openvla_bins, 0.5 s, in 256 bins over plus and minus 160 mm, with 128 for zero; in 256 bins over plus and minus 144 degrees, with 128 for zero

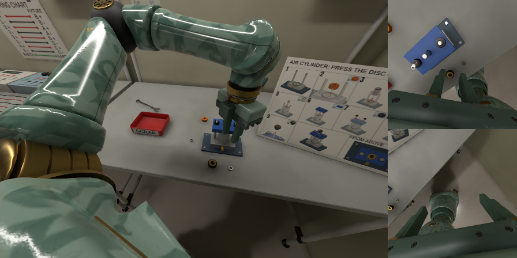R 399 80 108, 0 72 69, 75 46 -48, 110. L 106 15 373, 0 72 69, 48 61 -64, 30. Base. Head 42 44. Camera 396, 0 -72 -69

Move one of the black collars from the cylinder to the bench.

128 128 128 128 128 128 255 110 85 150 128 148 148 69 128 128 128 128 128
